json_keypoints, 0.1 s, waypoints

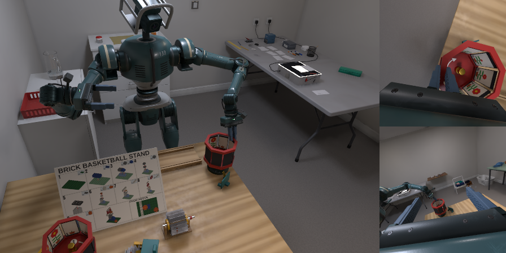R 542 -254 1313, 21 97 -7, 97 -22 -5, 110. L 481 328 938, 35 1 -94, 10 -99 3, 13. Base. Camera 1436 -318 1789, -76 32 -57, 36 93 3
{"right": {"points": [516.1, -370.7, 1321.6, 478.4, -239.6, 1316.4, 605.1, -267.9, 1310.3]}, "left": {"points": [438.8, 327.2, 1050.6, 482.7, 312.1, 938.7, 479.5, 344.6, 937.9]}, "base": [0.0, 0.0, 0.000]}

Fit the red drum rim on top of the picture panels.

{"right": {"points": [515.4, -371.0, 1321.7, 477.7, -239.9, 1316.5, 604.5, -268.2, 1310.4]}, "left": {"points": [438.8, 327.3, 1042.4, 482.0, 318.4, 930.4, 480.1, 338.3, 929.8]}, "base": [0.2, -0.3, 0.001]}
